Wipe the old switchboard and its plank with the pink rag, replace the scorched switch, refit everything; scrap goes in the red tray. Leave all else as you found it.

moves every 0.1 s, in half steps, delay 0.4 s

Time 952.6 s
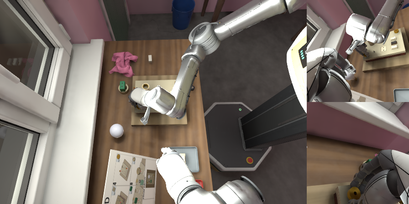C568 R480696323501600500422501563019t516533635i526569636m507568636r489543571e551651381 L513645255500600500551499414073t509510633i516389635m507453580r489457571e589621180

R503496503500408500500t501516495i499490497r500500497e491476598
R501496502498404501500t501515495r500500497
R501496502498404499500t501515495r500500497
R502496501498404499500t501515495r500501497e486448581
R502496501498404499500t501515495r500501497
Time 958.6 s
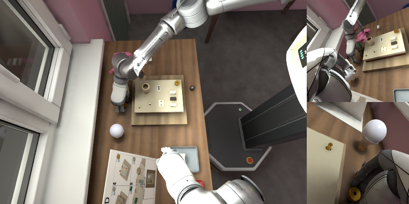C568 R460713332500600501467501406032t515526634i525575635m506575635r489543571e536625394 L513645255500600500551499414073t509510633i516389635m507453580r489457571e589621180

R537406514500516500500e501428568
R567428524499524498500
R592456531499528498500
R604478536498528499500
R608492535498528499500
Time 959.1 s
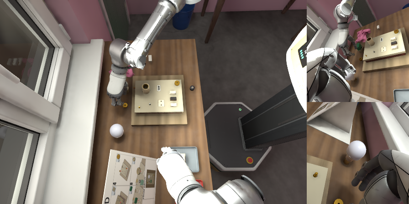C568 R461689333499600501461500408032t515526634i525575635m506575635r489543571e533610407 L514645255500600500551500414073t509510633i516389635m507453580r489457571e589621180

R608496535499530498500
R606498534499542498500
R606498534499554498500
R606496536499564498500
R604496536500570500500
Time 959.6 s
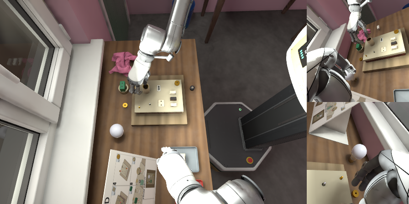C568 R487680341499600501438500421032t515526634i526575635m506575635r489543571e544605433 L514645255500600500551500414073t509510633i516389635m507453580r489457571e589621180

R594500531502572499500
R581504527502574499500e519568478
R560514520502574499500e507570458
R539522514502570499500e501572446
R521516507504544499500
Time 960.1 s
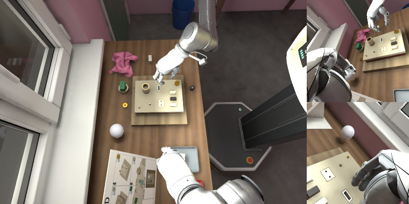C568 R514679350500600499406499466032t515526634i526575635m506575635r489543571e560622446 L514645255500600500551500414073t509510633i516389635m507453580r489457571e589621180

R507506502504516499500
R502502501
hold
hold
hold
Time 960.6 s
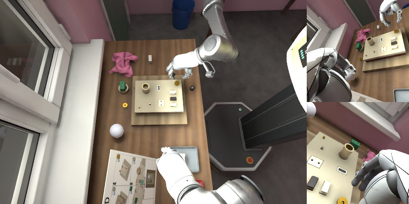C568 R526682354499600499402500519032t515526634i526575635m506575635r489543571e563638438 L513645255500600500551499414073t509510633i516389635m507453580r489457571e589621180

R500500500
R500502500
hold
hold
hold
R503532503500514500500
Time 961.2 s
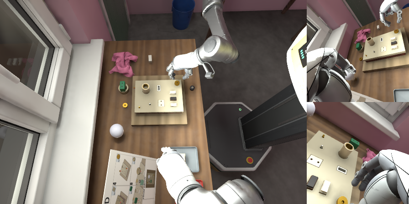C568 R526682354500600500402500520032t515526634i526575635m506575635r489543571e563639437 L513645255500600500551499414073t509510633i516389635m507453580r489457571e589621180

R503564503500528500500
R503564503500522500500e517538480
R503546503500510500500e510518493
R502524501
R502508501
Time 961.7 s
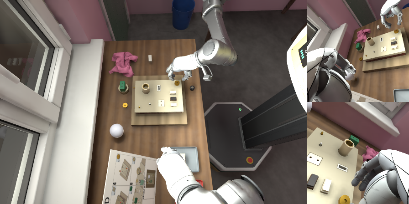C568 R526688354500600500404500526032t515526634i526575635m506575635r489543571e564641435 L514645255500600500551499414073t509510633i516389635m507453580r489457571e589621180

hold
Ri500499500m501499500
Rt501504500i500495500m501495500
R501500502t501507500i500492500m500492500
Rt502510501i500490500m500489500
Rt501509501i500498500m500495500
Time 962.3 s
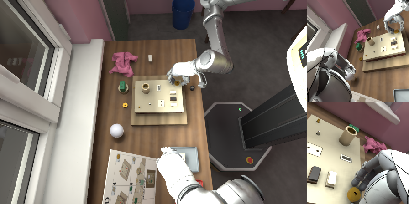C568 R526696354500600500406500534032t515526634i526575635m506575635r489543571e567647432 L513645255500600500551499414073t509510633i516389635m507453580r489457571e589621180

Rt500500501i500501500m500500499
Rt500504498i499495498m500497498r500500499
Rt501510495i499491497m499493497r500500497
Rt501510496
Rt501511497i499491498r500500497
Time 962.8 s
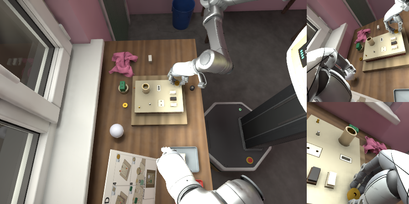C568 R525696354500600500406500534019t516533635i526569636m507567636r489543571e567647432 L513645255500600500551499414073t509510633i516389635m507453580r489457571e589621180

Rt501511497r500500497
Rt501512497r500500497
Rt501512497i498492498r500500497
R502498501500492500500t501515496i498491497m500493498r500501497
R502496501500454500500t501515496i498490497r500501497
R502494501498412501500t501515495i498490497r500501497e503418580
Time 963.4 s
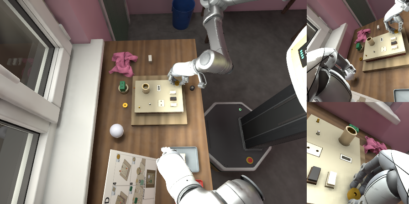C568 R525697354500600500406500534016t516534634i527567636m506566635r489543567e567647432 L513645255500600500551499414073t509510633i516389635m507453580r489457571e589621180

R503496503498394499500t501516495
R503496503498390499500t501516495r500501498e503392576
R503496503498388499500t501515495
R503496503498388499500t501515495r500502499e471380529
R502496501498392499500t501515495i498489497m501492497
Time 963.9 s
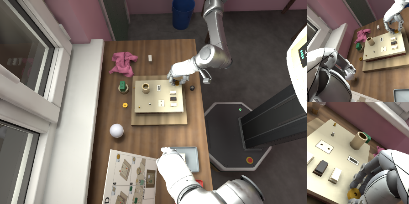C568 R525696354500600501400500491015t516534634i526567636m506566635r489545562e567634445 L513645255500600500551499414073t509510633i516389635m507453580r489457571e589621180

R504498501497396497500t500515495
R504496499497404497500t500515495i498490497
R504496499498414499500t500515495
R501496502500424500500t501516495i498492497e390348328
R497494503502434499500t501517494m500494497e417396335
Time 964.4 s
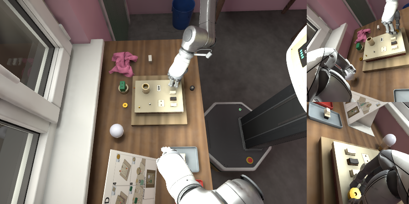C568 R525696354499600501448501414015t516535634i526567636m506566635r489547560e561609452 L513645255500600499551499414073t509510633i516389635m507453580r489457571e589621180

R497494503504442499500t501516495e454452392
R499496502504446499500t500515496e475490436
R501496502501440498500t500515496i497489497m499492497e478508446
R501496502501420498500t500514495m499491496e475510428
R502498501502410499500t500510497i498492497m500494497e475522428
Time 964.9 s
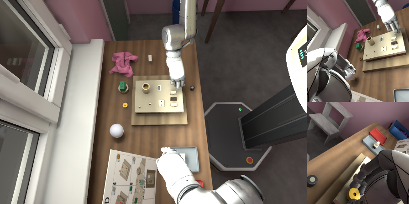C568 R525696354499600498523499403016t516534634i527567636m507565635r489547560e536573422 L513645255500600499551499414073t509510633i516389635m507453580r489457571e589621180

R502498499504440499500t500503499i500497499m501498499
R501498502502478499500t500499500i501500500m501501500e494518487
R501498504500494500500i500501500
R501496504500508500500t500499500m500501500e504518522
R502498501500542500500t500499500i500501500e519530572
